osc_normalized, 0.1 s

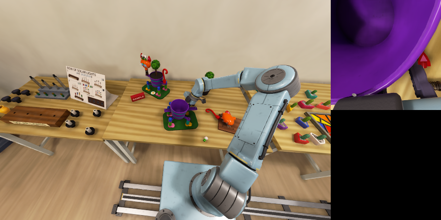R 529 92 101, -16 35 -92, 90 43 0, 28. Base. Camera 16 192 693, 63 6 -78, 10 -100 0

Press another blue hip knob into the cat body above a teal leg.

[-0.002, -0.003, 0.011, -0.047, -0.018, 0.000, -0.03, 0.000, 0.000, 0.000]
